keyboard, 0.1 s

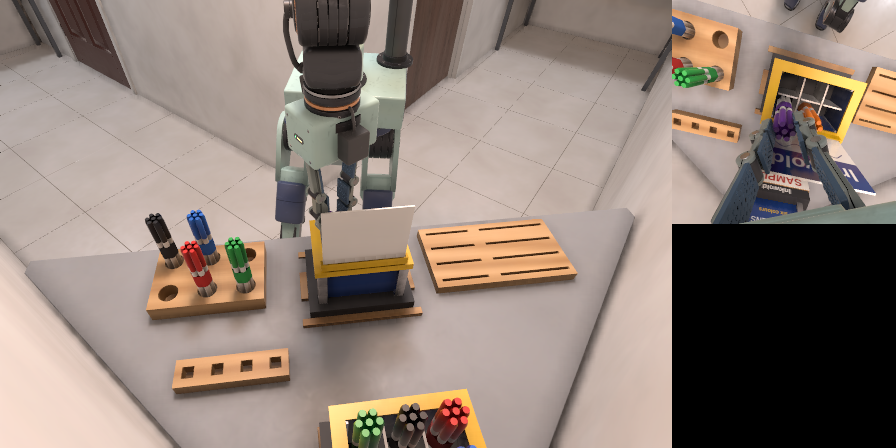R -4 412 406, 0 100 0, 80 -1 60, 26. Base. Camera 625, 0 73 68, 100 0 0

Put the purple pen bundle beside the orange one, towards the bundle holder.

> f11 x26
